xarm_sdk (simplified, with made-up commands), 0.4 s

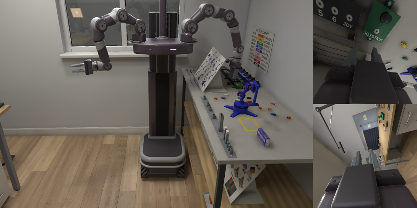R 302 -601 251, 35 -94 0, 8 3 -100, 26. L -3 563 89, 3 -8 -100, 97 26 1, 44. Base. Camera 1888 -34 725, -91 -1 -42, -1 100 -1
right.set_servo_cartesian([301.8, -601.3, 250.6, -89.9, 4.9, -159.3])
right.set_gripper_position(231)
left.set_servo_cartesian([-3.3, 563.4, 88.9, 179.3, 4.8, 104.8])
left.set_gripper_position(397)
base.move(0.0, 0.0, 0.0)

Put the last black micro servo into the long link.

right.set_servo_cartesian([301.0, -601.5, 250.6, -90.0, 4.8, -159.3])
left.set_servo_cartesian([-56.7, 552.6, 61.5, 180.0, 5.4, 116.1])
